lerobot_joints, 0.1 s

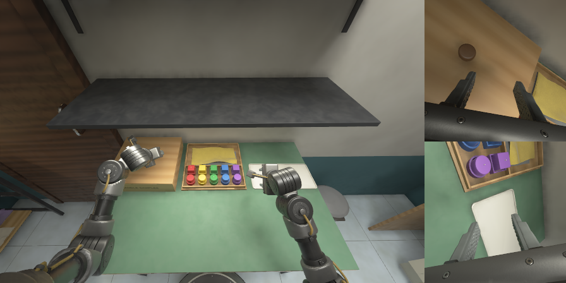R joints 4 9 -15 124 0 -92 -73, 500 -217 911, 57 0 -82, 82 0 57, 52. L joints 19 14 -4 105 -46 -77 -105, 614 275 920, 66 4 -75, 29 -93 21, 62. Torso joints 817. Base. Head 0 46. Camera 131 0 1515, 70 0 -72, 0 -100 0
{"right_j1.pos": 4.0, "right_j2.pos": 8.6, "right_j3.pos": -14.6, "right_j4.pos": 123.6, "right_j5.pos": -0.4, "right_j6.pos": -91.9, "right_j7.pos": -72.6, "right_grip.pos": 48, "left_j1.pos": 18.7, "left_j2.pos": 13.8, "left_j3.pos": -3.5, "left_j4.pos": 104.6, "left_j5.pos": -45.7, "left_j6.pos": -77.1, "left_j7.pos": -105.4, "left_grip.pos": 57, "t1.pos": 817.5, "forward.pos": 0.0, "left.pos": 0.0, "turn_left.pos": 0.0, "pan.pos": 0.0, "tilt.pos": 45.9}

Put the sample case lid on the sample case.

{"right_j1.pos": 0.4, "right_j2.pos": 7.3, "right_j3.pos": -10.7, "right_j4.pos": 126.4, "right_j5.pos": 0.6, "right_j6.pos": -91.4, "right_j7.pos": -77.6, "right_grip.pos": 48, "left_j1.pos": 18.9, "left_j2.pos": 17.4, "left_j3.pos": -2.0, "left_j4.pos": 103.1, "left_j5.pos": -50.6, "left_j6.pos": -72.3, "left_j7.pos": -110.6, "left_grip.pos": 57, "t1.pos": 817.9, "forward.pos": 0.0, "left.pos": 0.0, "turn_left.pos": 0.0, "pan.pos": 0.0, "tilt.pos": 45.9}
